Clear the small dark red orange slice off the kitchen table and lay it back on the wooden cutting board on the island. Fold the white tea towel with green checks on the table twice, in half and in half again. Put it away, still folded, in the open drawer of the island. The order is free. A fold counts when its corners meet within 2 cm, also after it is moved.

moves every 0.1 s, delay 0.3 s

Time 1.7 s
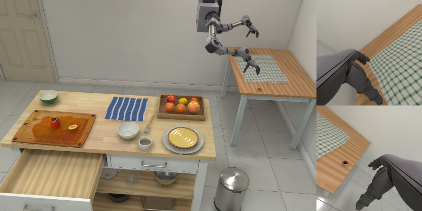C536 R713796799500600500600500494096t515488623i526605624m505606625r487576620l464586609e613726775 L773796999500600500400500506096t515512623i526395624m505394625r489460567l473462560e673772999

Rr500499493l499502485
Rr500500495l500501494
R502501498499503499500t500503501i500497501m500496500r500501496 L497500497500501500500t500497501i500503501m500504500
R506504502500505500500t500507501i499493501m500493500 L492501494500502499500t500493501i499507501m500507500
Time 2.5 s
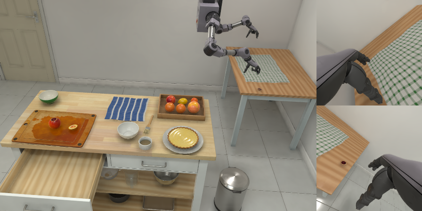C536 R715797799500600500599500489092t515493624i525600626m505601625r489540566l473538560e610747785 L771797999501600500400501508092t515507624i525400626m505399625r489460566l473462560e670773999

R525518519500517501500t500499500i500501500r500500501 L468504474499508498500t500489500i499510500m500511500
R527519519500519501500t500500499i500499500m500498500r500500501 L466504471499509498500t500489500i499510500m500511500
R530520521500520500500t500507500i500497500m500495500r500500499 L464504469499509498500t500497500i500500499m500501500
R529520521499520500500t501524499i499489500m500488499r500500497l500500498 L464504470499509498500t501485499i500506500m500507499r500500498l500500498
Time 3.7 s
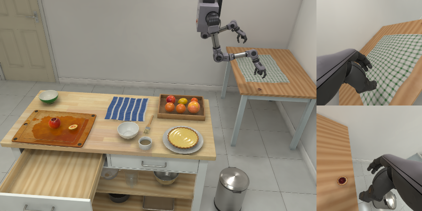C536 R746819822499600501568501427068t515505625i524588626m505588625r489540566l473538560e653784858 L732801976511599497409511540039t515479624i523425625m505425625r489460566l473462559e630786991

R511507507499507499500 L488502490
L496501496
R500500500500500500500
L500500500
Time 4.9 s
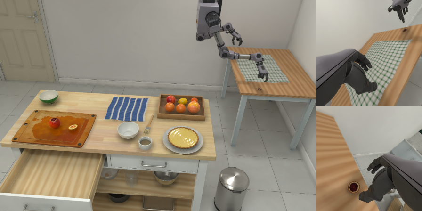C536 R756835828500600500551500414068t515505625i524588626m505588625r489540566l473538560e663780863 L720802966512599495414513549044t515483624i523424625m505424625r489460566l473462560e620787982

R501522499
R500517500
R500514500
R500509500
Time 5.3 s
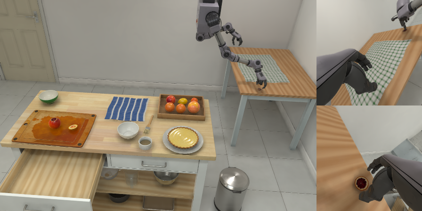C536 R757851828499600500552500414068t515505625i524588626m505588625r489540566l473538560e667778861 L720802966512599495414513549044t515483624i523424625m505424625r489460566l473462560e620787982

hold
hold
hold
R500501500
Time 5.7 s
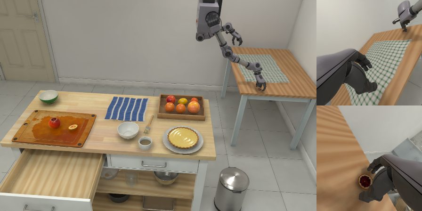C536 R757856828499600500552500414068t515505625i524588626m505588625r489540566l473538560e669777860 L720802966512599495414513549044t515483624i523424625m505424625r489460566l473462560e620787982

R500502500
R500503500
R500504500
R500504500
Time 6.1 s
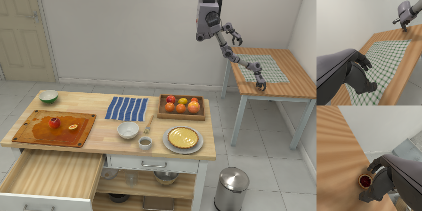C536 R757856828499600500552500414068t515505625i524588626m505588625r489540566l473538560e669777860 L720802966512599495414513549044t515483624i523424625m505424625r489460566l473462560e620787982

R500504500
R500504500
R500503500
R500500500
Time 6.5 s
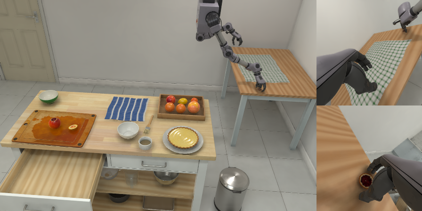C536 R756858828499600500552500414068t515505625i524588626m505588625r489540566l473538560e670776860 L720802966512599495414513549044t515483624i523424625m505424625r489460566l473462560e620787982

Ri500501500m500502501
hold
Rm500501500
hold
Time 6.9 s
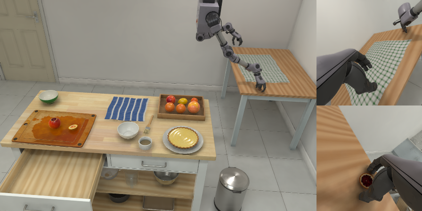C536 R757858828500600500552500414068t515505625i524588626m505588625r489540566l473538560e670776860 L720802966512599495414513549044t515483624i523424625m505424625r489460566l473462560e620787982

Rm500501500
Rt500501500i500498500m500498500
R500499501t500505500i500495500m500494500
R500499501501499499500t500508500i499492500m500491500
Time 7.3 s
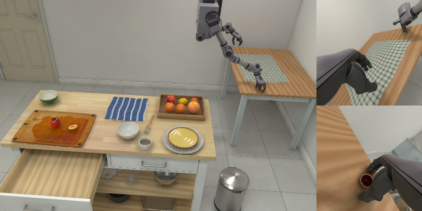C536 R757858828500600500552500414068t515505625i524589626m505589625r489540566l473538560e670776860 L720802966512599495414513549044t515483624i523424625m505424625r489460566l473462560e620787982

R500499501t500510500i499490500m500489500
R500499500500500500500t500510500i499489500m500489500
Rt500510500i499489500m500489500
Rt500505500i499494500m500499500
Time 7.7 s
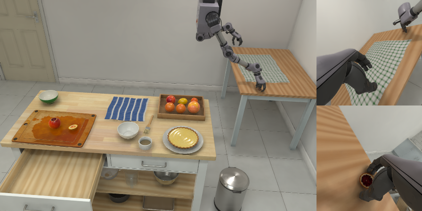C536 R757858828500600501552500415056t515511625i524582626m505581625r489540566l473538560e669777860 L720802966512599495414513549044t515483624i523424625m505424625r489460566l473462560e620787982

Rt500502499i500499499m500500499
Rt500506499i500499499m500499499r500500498l500500498
R500499500t500505499r500500497
R500495500t501506499i500496499m500496499l500500497
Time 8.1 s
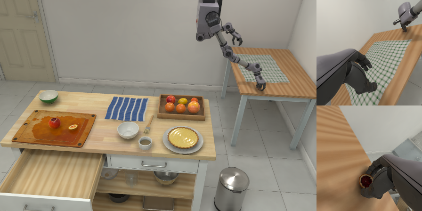C536 R757858828500600500552500415043t515516625i523574626m505574626r489540566l473538560e670777860 L720802966512599495414513549044t515483624i523424625m505424625r489460566l473462560e620787982

R500491500r500500497
R500486500i500496500r500500497l500500498
R500483500m500497500l500500498
R500481500
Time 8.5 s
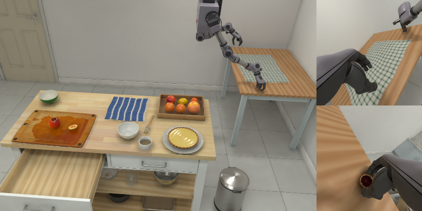C536 R757856828500600500552500415042t515517624i523574625m505574625r489540563l473538557e669777860 L720802966512599495414513549044t515483624i523424625m505424625r489460566l473462560e620787982

R500483500r500501498l500501498
R500490499
hold
hold
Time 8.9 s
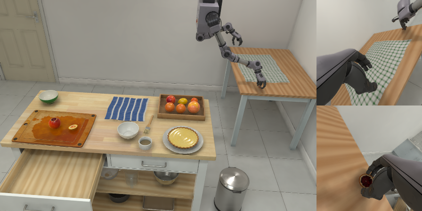C536 R757849828500600500552500415042t515517624i523574626m505573625r489540560l473538555e665779861 L720802966512599495414513549044t515483624i523424625m505424625r489460566l473462560e620787982

hold
R500488500 L500494500500501502500
R500476499 L501488500500501504500
R501464496 L502480500500502505500
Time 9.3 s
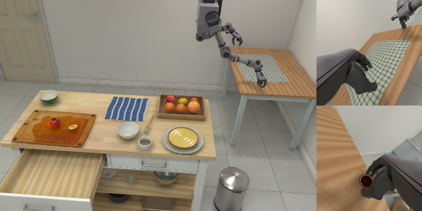C536 R757848828500600500552501415042t515517624i523574626m505573625r488541559l473539554e665779861 L720802966512599495414513549044t515483624i523424625m505424625r489460566l473462560e620787982

R500459490 L502476500500503506500
R499459479499501500500 L501477500500503506500
R499463470499503500500 L501480500499503506500
R499466463498504500500 L501485500498504506500
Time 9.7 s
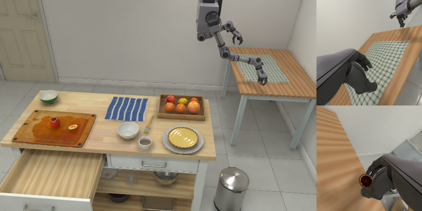C536 R757837827500600500552500415042t515517624i523574626m505573625r488541559l473539554e663780861 L721796966507600494414509551044t515483624i523424625m505424625r489460566l473462560e628787985

R500468461498505500500 L501487500498504506500
R500471460498504501500 L501489500498503505500
R499473459498504501500 L501490500499503505500
R499473459498504500500 L501490500499503505500
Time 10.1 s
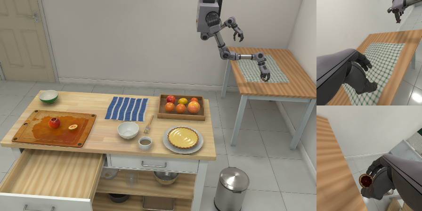C536 R756822814501600498549498413042t515517624i523574626m505573625r488541559l473539554e664780853 L721789967498600493417502555044t515483624i523424625m505424625r489460566l473462560e637786993

R499474460498504500500 L501489500498503504500
R500473459497504500500 L501488500498503504500
R499473458497504500500 L501488500499503505500
R499472458498504500500 L501488500499503505500
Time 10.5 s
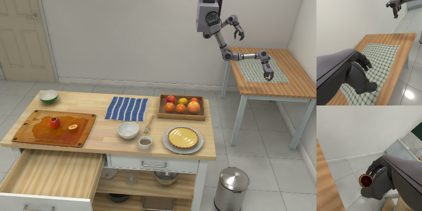C536 R756811798500600496543496410042t515517624i523574626m505573625r488541559l473539554e667776842 L721784966491599491419498559044t515483624i523424625m505424625r489460566l473462560e643783999

R500473458498504500500 L501489500498503504500
R500473459498504500500 L500489501498503504500
R499473459498504500500 L501488501499503505500
R499472458498504500500 L501488500499503505500
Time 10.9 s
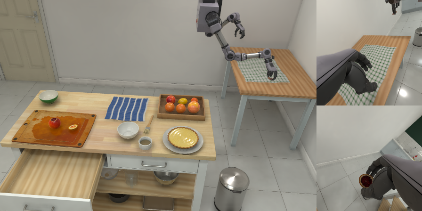C536 R755799780500600493538494408042t515517624i523574626m505573625r488541559l473539554e671771830 L721780966484598490422494562044t515483624i523424625m505424625r489460566l473462560e649780999

R499474460497504500500 L501489499498503504500
R499478467498504500500t499506499 L501491500499502504500
R499484475 L501493501499502503500
R500490485499501500500 L501495500
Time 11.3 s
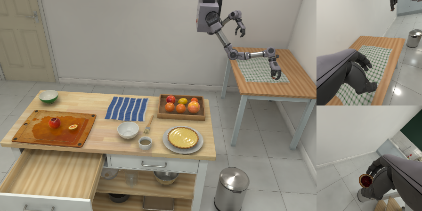C536 R755788763499600490533491406042t515517624i523574626m505573625r488541559l473539554e674763820 L721775966478597489425490566044t515483624i523424625m505424625r489460566l473462560e655776999

R500497495
hold
hold
Rt502506500
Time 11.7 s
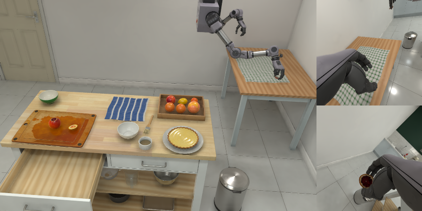C536 R755782754499599489530490405042t514517624i523574626m505573625r488541559l473539554e676759817 L721772966474596488427489567044t515483624i523424625m505424625r489460566l473462560e657774999

B500497497
B501492490
B502486483
B503480475
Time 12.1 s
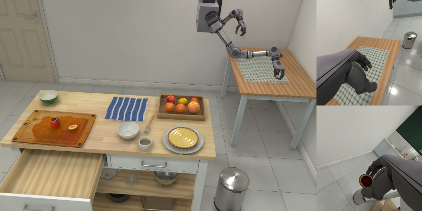C536 R755782754499599489530489405042t515517624i523574626m505573625r488541559l473539554e676759816 L721772966474596488427489567044t515483624i523424625m505424625r489460566l473462560e657774999

B504474469
B504469462
B505464456
B505458448
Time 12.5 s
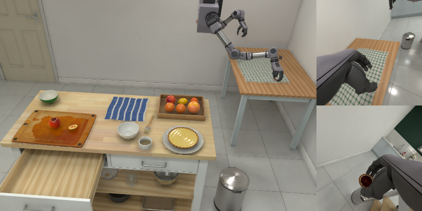C536 R746783741498599489525489404042t516517624i523574626m505573625r488541559l473539554e670759805 L724772955474596490431489571044t515483624i523424625m505424625r489460566l473462560e664774999

B505452442
B505449438
B506444433
B506441428
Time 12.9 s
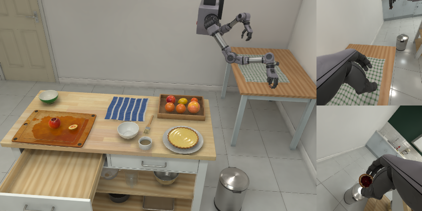C536 R723783709497599489512489401042t516517624i523574626m505573625r488541559l473539554e655759782 L729772924473596493441489580044t515483624i523424625m505424625r489460566l473462560e676775975

B506438424
B506435420
B506432417
Rt499506499 B506429414
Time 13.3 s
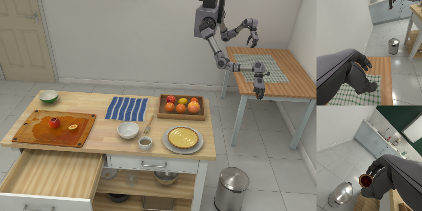C536 R681782669495599490492489401042t516517624i523574626m505573625r488541559l473539554e627759753 L729772879472596499458489590044t515483624i523424625m505424625r489460566l473462560e687775938

B505427412
B505428412
B506427411
B506428412
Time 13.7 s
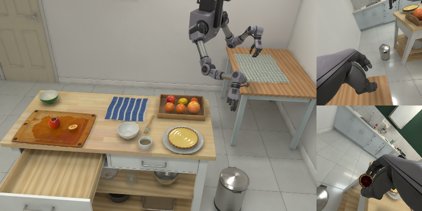C536 R620782633492599491469489406041t515517624i523574626m505573625r488541559l473539554e587759727 L717772825472596506481489597044t515483624i523424625m505424625r489460566l473462560e690775892

L500500501 B506426410
Rt502506500m500497499 B506427411
B506431415
B506433418
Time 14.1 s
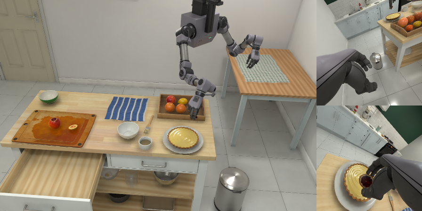C536 R548783612491599494446490417041t514517624i523574626m505573625r488541559l473539554e539759711 L691772773475596513506488599044t515483624i523424625m505424625r489460566l473462560e681775844

B506433419
B506437424
B505441427
B505445432
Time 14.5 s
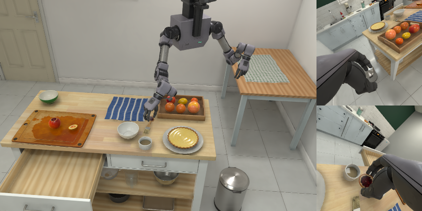C536 R475783610489599496427490432041t516517625i523574626m505573625r488541559l473539554e493759707 L653772731479596519530488595044t515483624i523424625m505424625r489460566l473462560e662775802

B505448436
B506452442
B505458448
Rt499506499 B505463454
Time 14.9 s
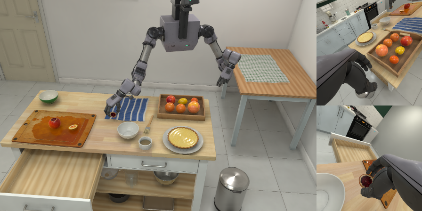C536 R416783621489599499415490449041t516517625i523574626m505573625r488541559l473539554e454759713 L614772703483596523549488586044t515483624i523424625m505424625r489460566l473462560e639775772

B504468461
B504472467
B503478474
B502485482
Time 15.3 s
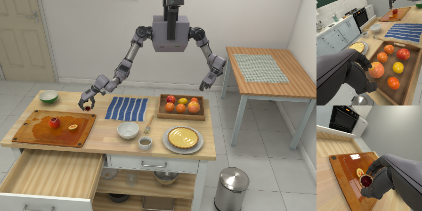C536 R375782637489599500408490462041t515517625i523574626m505573625r488541559l473539554e429759721 L584772689486596525561488578044t515483624i523424625m505424625r489460566l473462560e620775755

B501491489
hold
hold
Rt502506499
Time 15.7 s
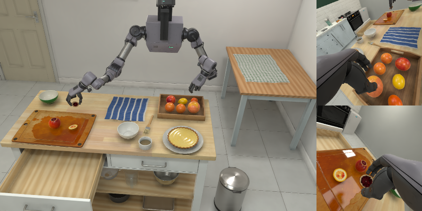C536 R357782646489599501406490468041t514517624i523573626m505573625r488541559l473539554e418759726 L569772684488596526566489574044t515483624i523424625m505424625r489460566l473462560e611775748

hold
hold
R498512501500500498500
R497525503500499496500
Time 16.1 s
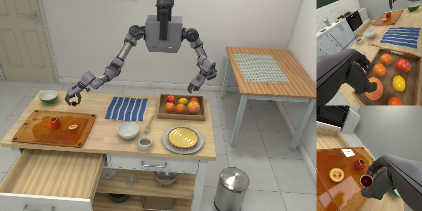C536 R357783647489599501406490468041t515517624i523574626m505573625r488541559l473539554e418759726 L568772684488596525566489574044t515483624i523424625m505424625r489460566l473462560e611775748

R495538505500499495500
R494543505499499494500
R494546504499499494500
R495544503499499495500
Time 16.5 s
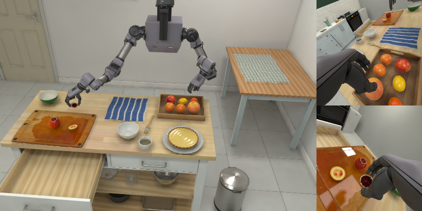C536 R356789647492600501406493468041t516517624i523574626m505573625r488541559l473539554e417760728 L568772684488596525566489574044t515483624i523424625m505424625r489460566l473462560e611775748

R498537502
R500527501
R500520500
R499516500t499506499
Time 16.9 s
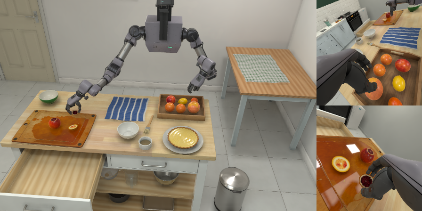C536 R354808649500600500406500467041t516517624i523574626m505573625r488541559l473539554e417761729 L568772684488596525566489574044t515483624i523424625m505424625r489460566l473462560e611775748

R500509500
hold
hold
hold
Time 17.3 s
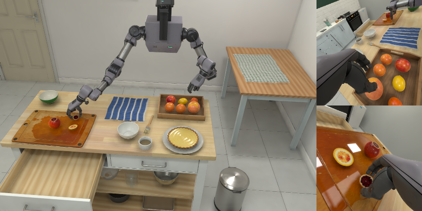C536 R353816649500600500406500467041t515517624i523574626m505573625r488541559l473539554e419761728 L568772684488596525566489574044t515483624i523424625m505424625r489460566l473462560e611775748

hold
R500502500
R500503500
R500504499t501506500
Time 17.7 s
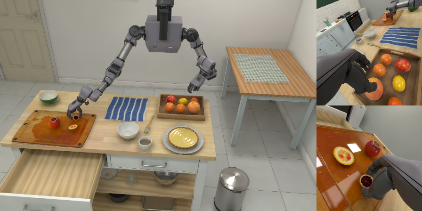C536 R354816649500600500406500467041t514517624i523573626m505573625r488541559l473539554e419761728 L568772684488596525566489574044t515483624i523424625m505424625r489460566l473462560e611775748

R500504499
R500504500
R500504501
R500500500
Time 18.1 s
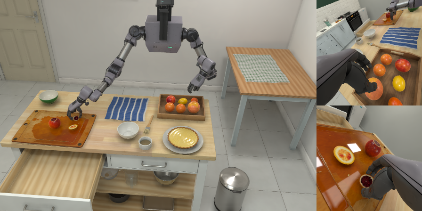C536 R354817649500600500406500467042t515516624i523573626m505573625r488541559l473539554e419761727 L568772684488596525566489574044t515483624i523424625m505424625r489460566l473462560e611775748

hold
hold
hold
hold
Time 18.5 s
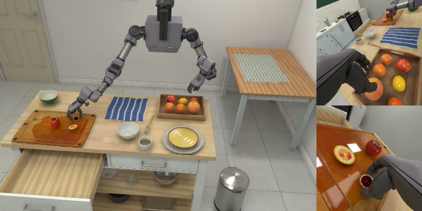C536 R354818649500600500406500467041t515516624i523573625m505573625r488541559l473539554e419761727 L568772684488596525566489574044t515483624i523424625m505424625r489460566l473462560e611775748

hold
R500500501t501503500i500499500m500499500
Rt500499500i500499500m500499500
Ri500501500m500501500
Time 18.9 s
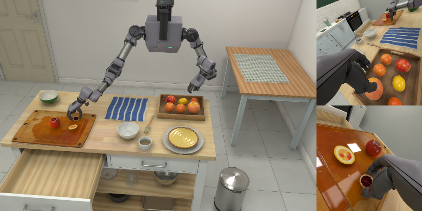C536 R354818649500600500406500467041t515516624i523573625m505573625r488541559l473539554e419761727 L568772684488596525566489574044t515483624i523424625m505424625r489460566l473462560e611775748

hold
Rt500499500i500502500m500502500
hold
Rt500495500i500505500m500505500
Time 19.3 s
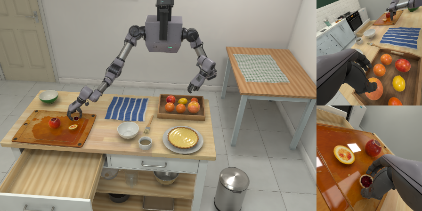C536 R354818649500600500406500467044t515515625i523574626m505574625r488541559l473539554e419761727 L568772684488596525566489574044t515483624i523424625m505424625r489460566l473462560e611775748

Rt500494500i501508500m500508500r500499504l500499503
Rt500496500r500499505l500499504
Rt500499500m500504500r500499505l500499504
Rt500501500r500500504l500500503
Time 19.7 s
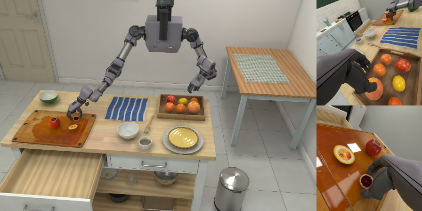C536 R354818649500600500406500467050t515512625i523578626m505577625r488541559l473539554e419761728 L568772684488596525566489574044t515483624i523424625m505424625r489460566l473462560e611775748

Rm500501500
hold
Rl500500501
hold
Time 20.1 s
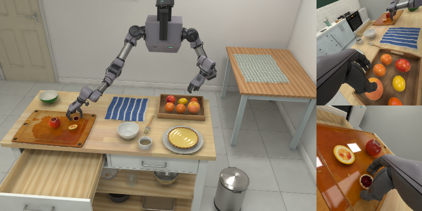C536 R354818649500600500406500467058t515510625i524583626m505583625r489540565l473538558e419761727 L568772684488596525566489574044t515483624i523424625m505424625r489460566l473462560e611775748

hold
R500492500t500503500i500497500m500497500 L500501502
R501483500i500499500m500499500 L499501505500500499500
R503473500t500506500i500497500m500497500r500500498l500500498 L498502508
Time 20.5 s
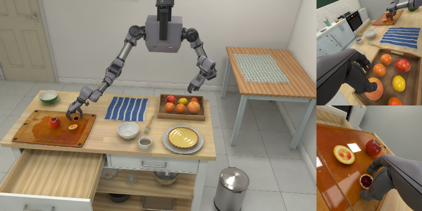C536 R354818649500600500406500467058t515510625i524583626m505583625r489540566l473538560e419761727 L568772684488596525566489574044t515483624i523424625m505424625r489460566l473462560e611775748

R508470500500499499500t500502500r500500501l500499500 L497503510500501499500
R517471501500495499500t500502500r500500501l500499500 L498504512501501499500
R527477502500490499500t500499500m500499500r500500501l500500501 L498504513502500499500
R531484503500486499500 L499503510503499500500
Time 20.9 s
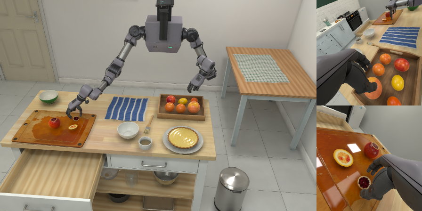C536 R355810649500600500406500467051t515514625i524581626m505581625r489540565l473538559e418762730 L568773686489596525566488574044t515483624i523424625m505424625r489460566l473462560e611775750

R532488502500483499500 L499502507504500500500
R533490502499481499500 L499502504504500501500
R536491502499481499500 L499502504504499501500
R540492503499481498500 L500502506504499501500
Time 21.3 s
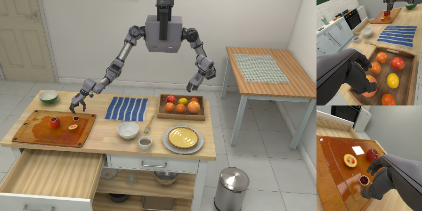C536 R365801650501600499412500453050t515514625i523580626m505580625r489540566l473537560e418768737 L567774691490595528566485573044t515483624i523424625m505424625r489460566l473462560e611776753

R541492502500481498500 L500502506504500500500
R541491502500481498500 L499502505504500500500
R543491502499480498500 L498502505504499501500
R543492503499480498500 L499502506504499501500
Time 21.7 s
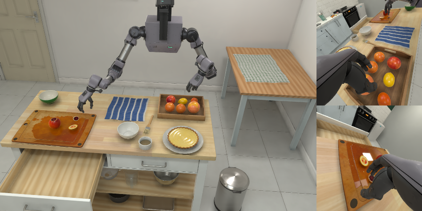C536 R381797651502600499428501431051t515514625i523580626m505580625r489540566l473537560e420773744 L567775693489593534566482573044t515483624i523424625m505424625r489460566l473462560e613775754

R543492503499481499500 L499503507505499501500
R542492502499481499500 L499503506505500501500
R542492502500481498500 L499502506504500501500
R543491503500481498500 L499502507504499501500
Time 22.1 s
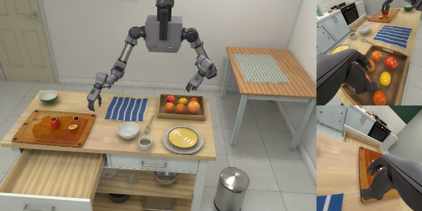C536 R398794652504600499450501414051t515514625i523580626m505580625r489540566l473537560e424777748 L566776696488591539566478572044t515483624i523424625m505424625r489460566l473462560e613775754

R542491502499481498500 L499503507504499500500
R542492502499481498500 L499503507504499500500
R541492502500481499500 L498502507504500501500
R541491503500481499500 L499502507504500501500
